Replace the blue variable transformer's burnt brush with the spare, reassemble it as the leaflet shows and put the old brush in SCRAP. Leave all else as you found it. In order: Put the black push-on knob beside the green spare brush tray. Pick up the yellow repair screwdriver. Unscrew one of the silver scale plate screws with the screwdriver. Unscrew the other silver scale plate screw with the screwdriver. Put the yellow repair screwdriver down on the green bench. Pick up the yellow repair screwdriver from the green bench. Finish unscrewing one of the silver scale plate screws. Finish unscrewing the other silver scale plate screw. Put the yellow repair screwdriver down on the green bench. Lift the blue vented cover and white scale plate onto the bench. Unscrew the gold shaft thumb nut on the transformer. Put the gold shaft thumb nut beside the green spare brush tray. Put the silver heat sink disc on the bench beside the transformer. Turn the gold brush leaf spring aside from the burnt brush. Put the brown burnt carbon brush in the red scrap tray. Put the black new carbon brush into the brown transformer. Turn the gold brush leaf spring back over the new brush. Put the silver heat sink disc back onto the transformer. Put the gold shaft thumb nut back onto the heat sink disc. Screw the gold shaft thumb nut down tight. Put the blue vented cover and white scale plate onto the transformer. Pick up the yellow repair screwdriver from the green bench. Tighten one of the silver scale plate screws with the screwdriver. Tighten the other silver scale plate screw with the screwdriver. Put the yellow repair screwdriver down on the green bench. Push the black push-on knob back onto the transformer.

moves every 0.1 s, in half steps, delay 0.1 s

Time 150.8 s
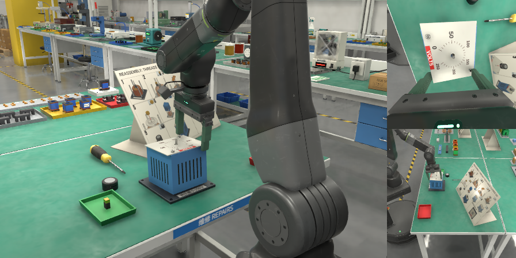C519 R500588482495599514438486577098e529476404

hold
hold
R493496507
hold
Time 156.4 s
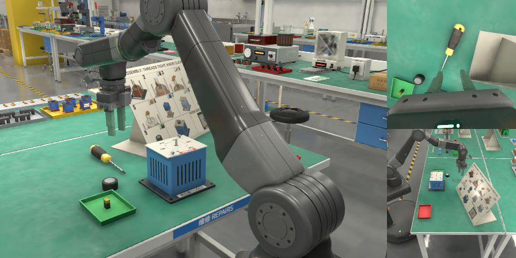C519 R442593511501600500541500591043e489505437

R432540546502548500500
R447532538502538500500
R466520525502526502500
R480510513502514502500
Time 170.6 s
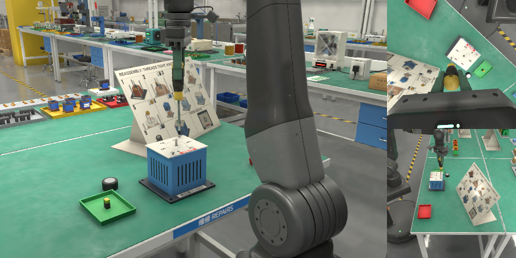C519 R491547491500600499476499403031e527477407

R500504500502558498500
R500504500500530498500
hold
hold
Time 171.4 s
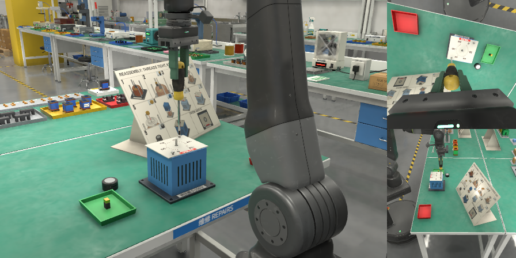C519 R491547491500600500447500415031e527476406

R500502498502382500500
R500502498502380500500
R500502498502380500500
R500504498502378500500
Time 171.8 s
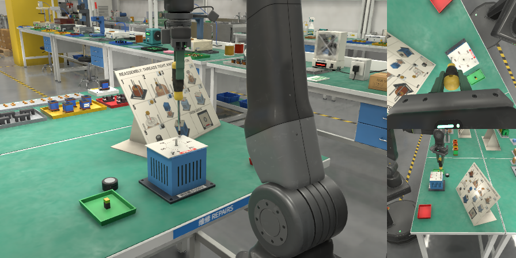C519 R491547491500600500526500403031e527476406

R500504498500378500500
R500504500500380498500
R500504498500380498500
R500504498502380500500
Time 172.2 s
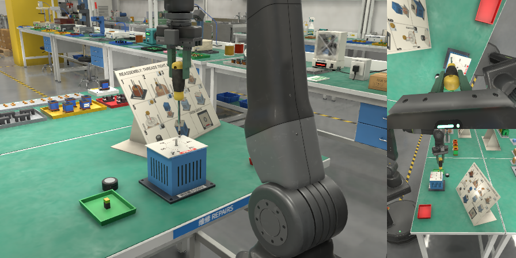C519 R491547491500600500591500459031e527476406

R500504498500380500500
R500504498500378500500
R500504498500378500500
R500504498500380500500
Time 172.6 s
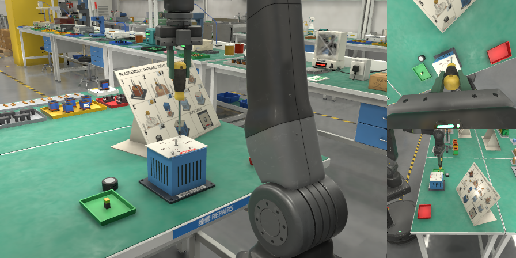C519 R491547491500600500589500546031e527476406

R500504498500380498500
R500504498500380498500
R502504498500380500500
R502504498500378500500
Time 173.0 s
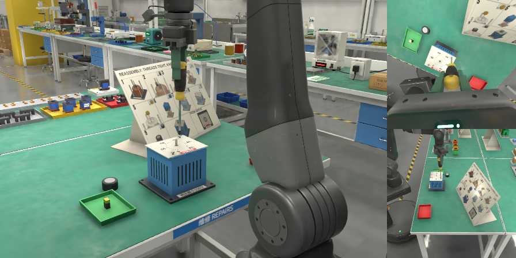C519 R491547491500600500521500598031e527476406

R500504498500378500500
R500504498500380498500
R500504500500380498500
R502504500500380500500
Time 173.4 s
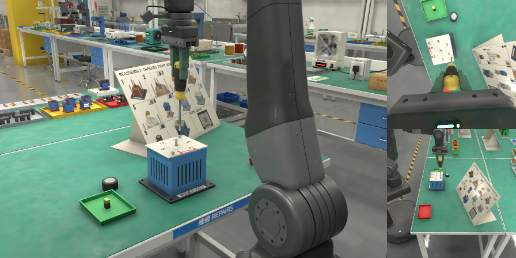C519 R491547491500600500437500578031e527476406

R502504498500380500500
R500504498502384500500
R500504498502408498500
R500504500500438498500
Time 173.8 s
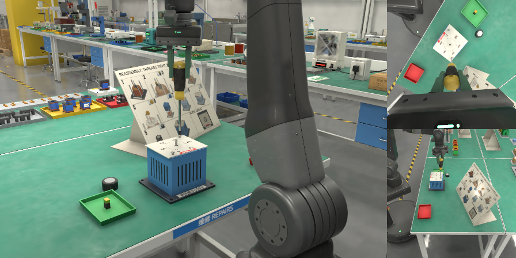C519 R491547491500600500400500502031e527476406

R500504500500468500500
hold
hold
R500498498
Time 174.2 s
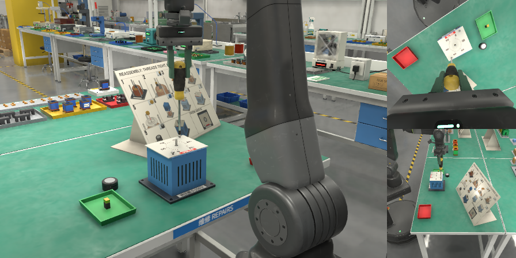C519 R491547491500600500404500473031e527476406

R500492498
R500484498
R500478498
R501476494500508500500
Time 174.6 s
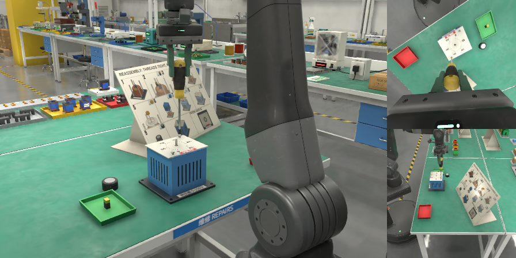C519 R491546491500600500404500473031e527476406

R500478488500522500500
R498486473500554500500
R496494459500584500500
R496498451500600500500
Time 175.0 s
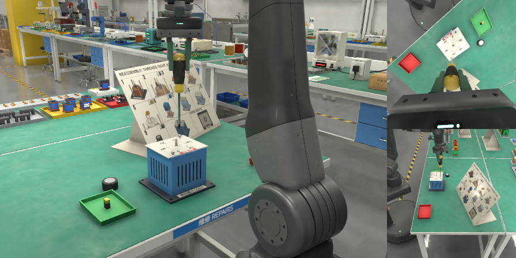C519 R491542489500600500400500493031e528476404

R496498451500604500500
R494498450500604500500
R496498451500604500500
R496498451498604500500
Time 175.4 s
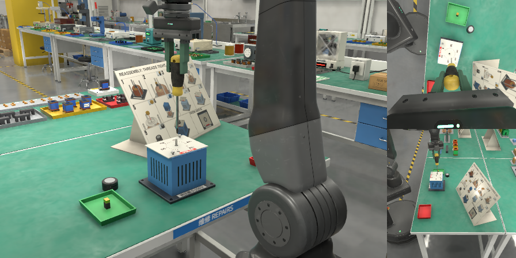C519 R490542478500600500423500564031e532474396

R496498451498604500500
R493500452500604500500
R495500453500602500500
R497500455500596500500
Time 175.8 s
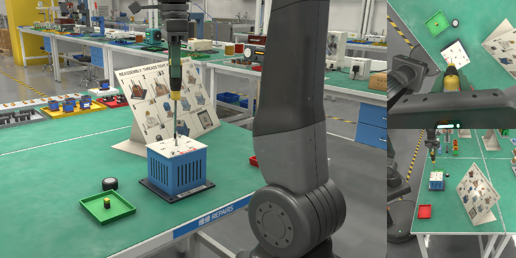C519 R489542468500600500490500599031e536473389

R496504461500584500500
R498510475500554500500
R500512490
R500508498500504502500
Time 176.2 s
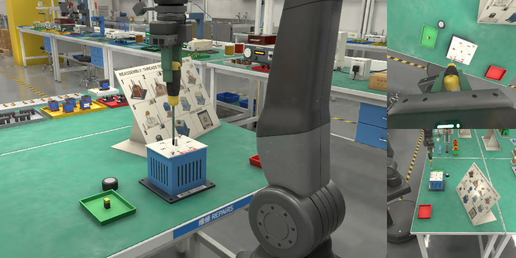C519 R488543460501600500547499588031e540472385

R500504500
R500502500500502500500
hold
hold
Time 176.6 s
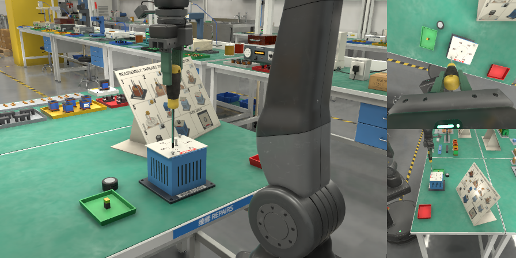C519 R488544460500600500549500587031e540472385

R500498498
hold
R500504498
R498508498
R498512498
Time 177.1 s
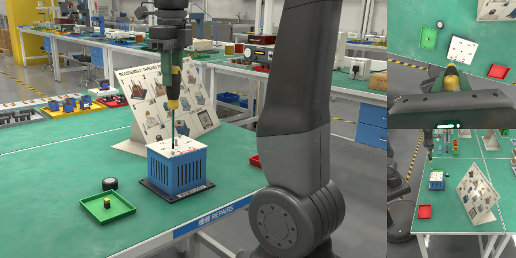C519 R488545460500600500549500587031e540472385

R500512498500502500500
R500508498500518500500
R500506498500540500500
R500506498500570500500
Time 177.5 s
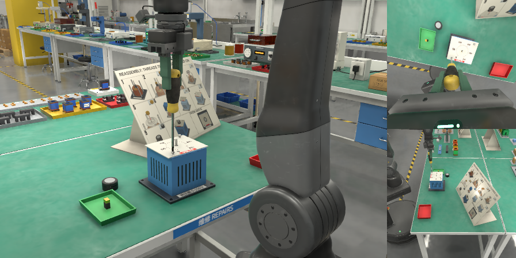C519 R488547460500600501557500582031e540472385

R500506500498594500500
R500506500498606500500
R498506498500608500500
R500504498500608500500
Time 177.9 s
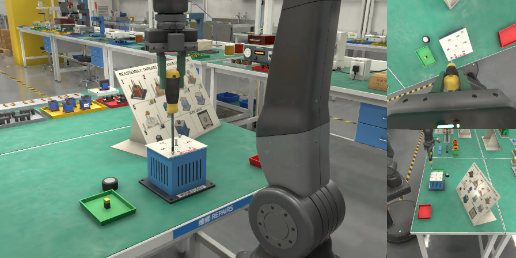C519 R488547460500600500596500527031e540472385

R500504500500608500500
R500504500500608500500
R500504500500608500500
R500504500500608500500
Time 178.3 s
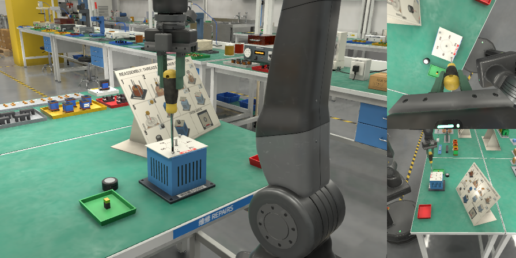C519 R488547460500600500587500450031e539472385

R500504500500608500500
R500504498500608500500
R500504498500608500500
R500504500500606500500
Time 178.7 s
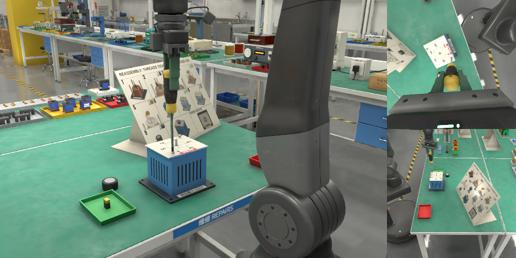C519 R488547460500600500524500403031e539472385

R500504500500602500500
R500504500500584500500
R500504498500558500500
R500504498500530500500
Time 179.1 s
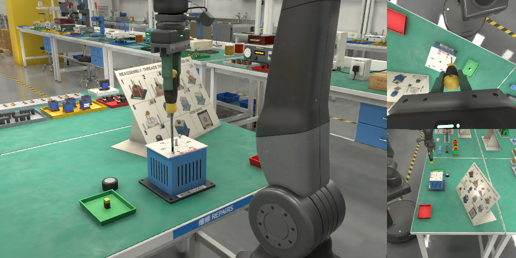C519 R488547461500600500459500409031e539472385

hold
R500504498500502500500
hold
R500502500500496500500
R500502500500480500500
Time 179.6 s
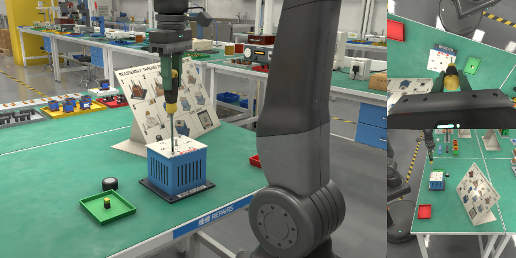C519 R488547460500600500451500413031e540472385

R500502500500458500500
R500502498500426500500
R500502498500396500500
R498502498500382500500
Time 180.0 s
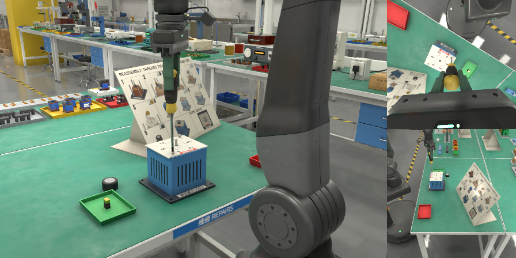C519 R488547461500600500481500402031e539472385

R498502498500380500500
R500502498500380500500
R500502498500378500500
R500502498500378500500
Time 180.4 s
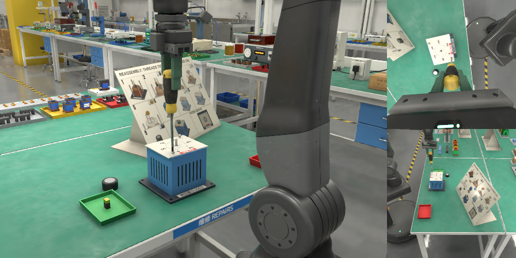C519 R488547460500600500563500422031e540472385

R500502498500380500500
R500502498500380500500
R500502498500380500500
R500502498500380500500
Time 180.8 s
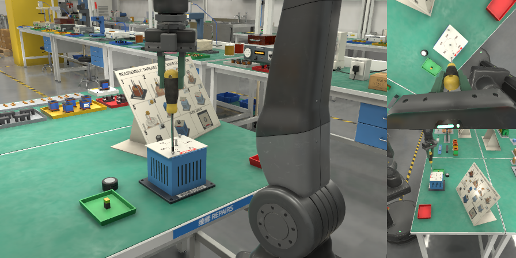C519 R488547460500600500600500500031e540472385

R500504498500378500500
R500504498500378500500
R500504498500380500500
R500504500500380500500
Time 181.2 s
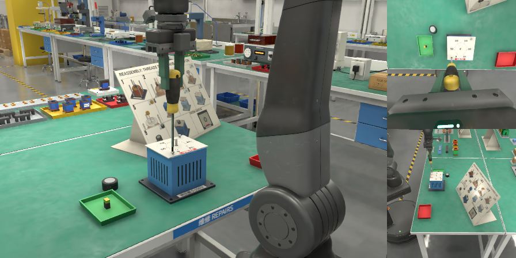C519 R488547460500600500563500578031e540472385

R500504500500380500500
R500504500500380500500
R500504498500378500500
R500504498500378500500
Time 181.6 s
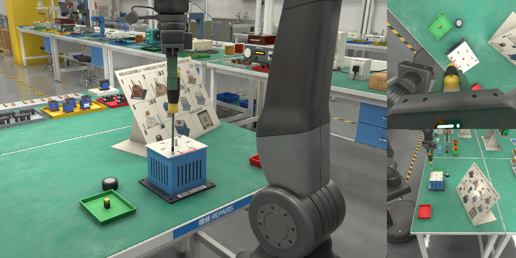C519 R488547460500600500479500598031e540472385

R500504498500380500500
R500504500500380500500
R500504500500378500500
R500504500500378500500
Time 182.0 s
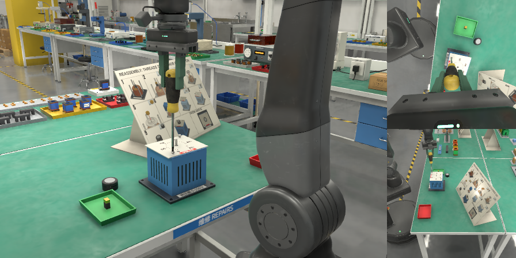C519 R488547460500600500411500545031e540472385

R500504498500384500500
R500504498500410500500
R498504498500440500500
R498504500500468500500
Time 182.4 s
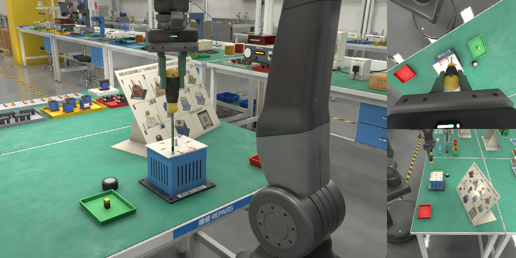C519 R488547461500600500405500468031e540472385

hold
hold
R500504498
R500502498500500500508
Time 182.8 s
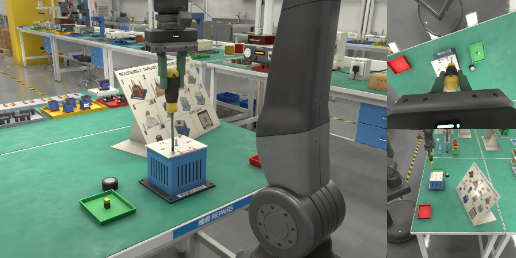C519 R488547461500600500411500455031e539472385

R500498498
R500492498
R500482498
R498476500500502500500
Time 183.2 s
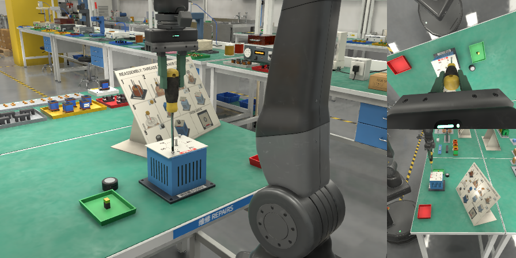C519 R488547461500600500411500455031e540473385

R493472505502512500500
R484472514502528500500
R463480531502562498500
R442492548502594498500
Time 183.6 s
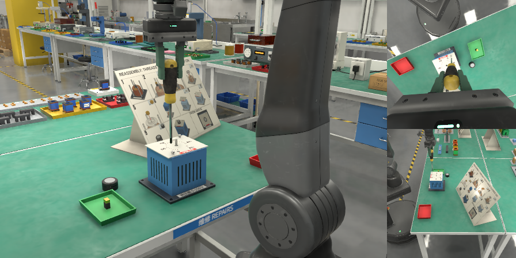C519 R487541462500600501407500464031e539473386

R432500556504608499500
R435502555506612499500
R437508551504612499500
R442518548504612499500
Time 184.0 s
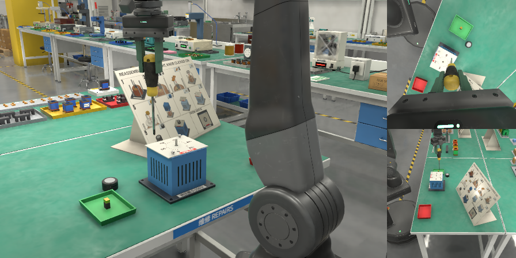C519 R473540473503600502408501538031e527475397

R449534543504612499500
R454546537503612496500
R459556532501612496500
R461566530501612496500
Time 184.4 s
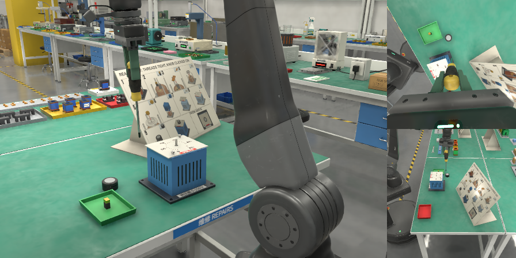C519 R461547483506600501467501594031e513480409

R463568529501614496500
R463568527501610496500
R468568521500594498500
R477566517500572498500
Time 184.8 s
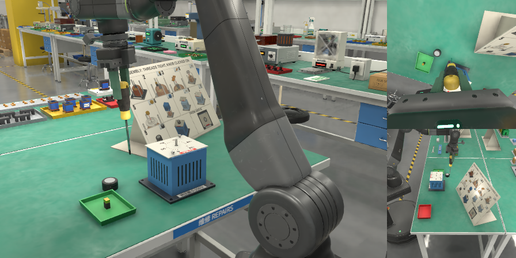C519 R453562489508599495548501588031e503488419

R489556508500540498500
R496542501500514500500
R500528498
R498518502
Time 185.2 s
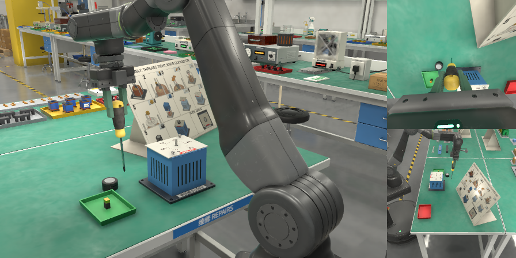C519 R449575492507599492575500567031e498492424

R493512509
R485508516502500500500
R478512525
R471516532504500503508
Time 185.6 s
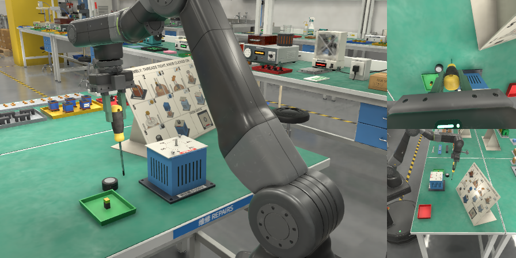C519 R447578494507599492575500567032e496494427

R466524539505500505500
R463530545
R460538546505500505500
R458546546505498505500
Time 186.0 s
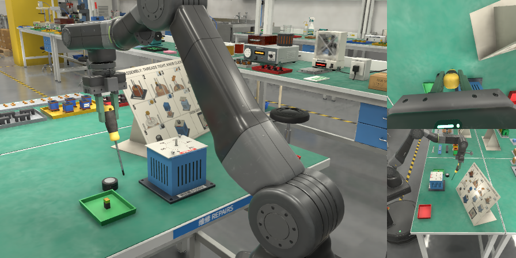C519 R440581502505600494575500566032e490501433

R463552541505498505500
R466558539506500503500
R468562534506500503500
R471560532
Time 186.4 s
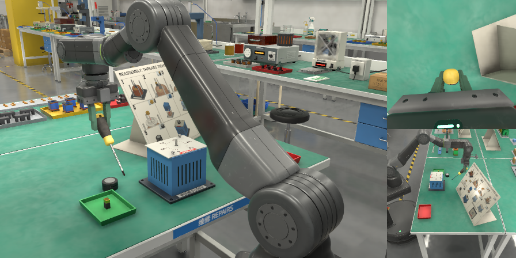C519 R431591512502600497575500566032e483513440

R476560527503500505500
R478560523
R483556516
R488552512
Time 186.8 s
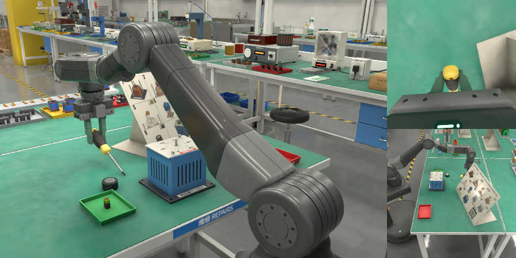C519 R425605519501600499575500566032e477523446

R493542509
R495534505
R498524502
R500514500
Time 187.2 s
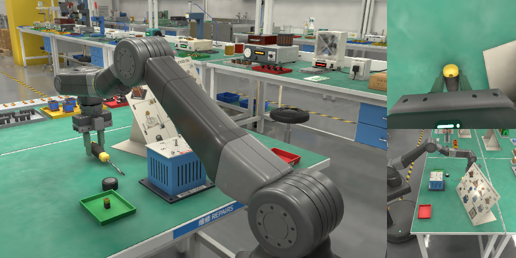C519 R423615521500600499575500566032e474530448

R500504498
R500500498502498500500
hold
hold
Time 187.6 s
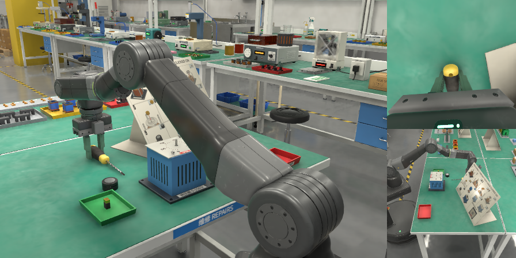C519 R423617521500600499574500567032e474531449

hold
hold
R502496498
hold
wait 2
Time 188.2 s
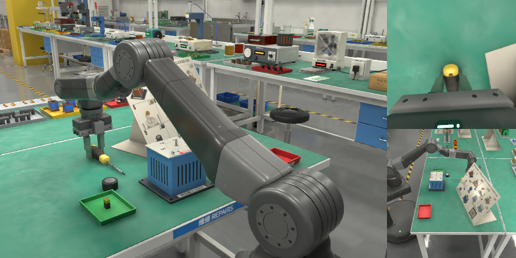C519 R423617521500600500574500567032e474531449

R500496498500502500540
R500496498500502500540
R500498498500500500540
R502498498500500500540
R502498498500500500540
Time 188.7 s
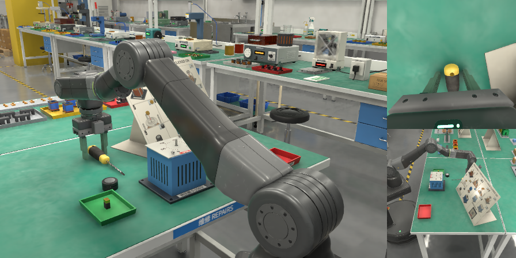C519 R423617521500600500575500567066e474531449

R502498498500500500538
hold
hold
hold
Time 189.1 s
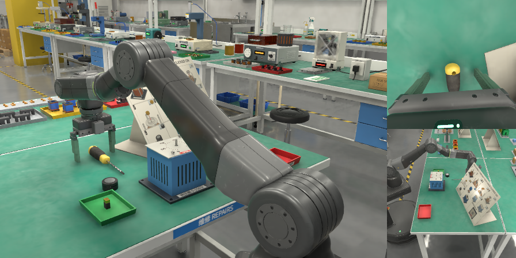C519 R423617521500600500575500567110e474531449

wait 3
R500492498
R500482498
R505466495500496500500
R512448490500492500500
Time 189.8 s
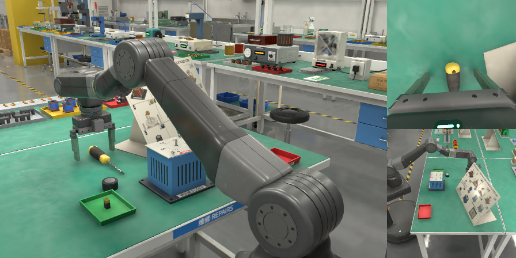C519 R423614521500600500574500567110e474530449

R528438476500482500500
R551438457500466500500
R569440444500454500500
R579440437500448502500
